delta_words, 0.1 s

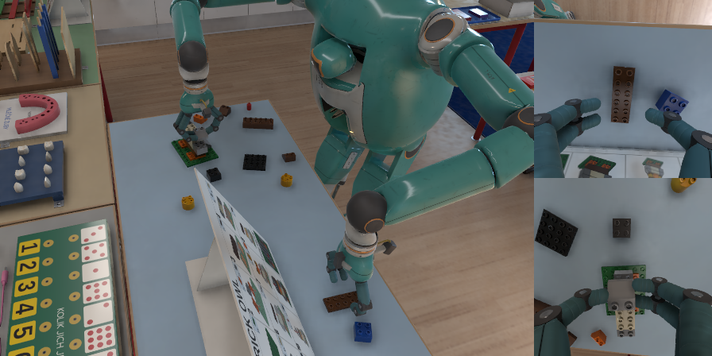R -162 719 1003, 1 100 0, -87 1 -50, 26, tips 0 -24 129, 12 19 130, -12 19 131. L 182 768 539, -1 100 0, 31 1 -95, 56, tips 0 37 135, 12 -36 136, -12 -36 136. Base. Camera 804, 2 65 76, 100 -3 0

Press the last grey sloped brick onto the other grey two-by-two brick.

R left 1 down 2 near 1 tipaway 0 close 15t500516492i500486493m500485493 L right 0 open 1t500500500i500499500m500500499 B500500500
